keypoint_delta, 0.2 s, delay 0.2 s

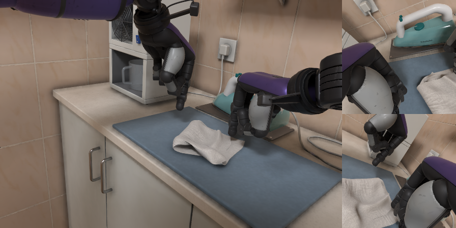R 197 315 707, -19 91 37, -19 -40 90, 0, tips 37 77 141, 30 83 217, 11 76 130, -17 70 116, -39 68 105. L 42 280 799, 8 99 -15, -43 -10 -90, 0, tips 36 -77 140, 30 -82 218, 11 -76 130, -18 -70 116, -39 -68 105. Camera 1204, 3 37 93, 100 -7 0

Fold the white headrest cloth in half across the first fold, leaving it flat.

R492514508501498504501498504t501500500i500500501r500500501l500500500 L500499500498500495502501503t500500500i500499500m500500500r500500500l500500500
